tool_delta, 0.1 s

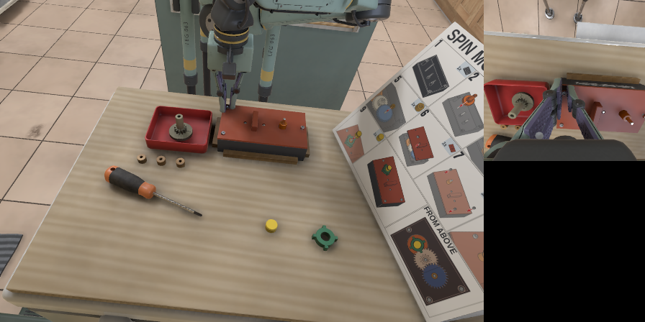R 0 437 526, 0 100 0, 100 0 -1, 8. Base. Camera 516, 5 78 63, 100 -7 0

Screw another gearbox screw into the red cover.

R499503499500500559492
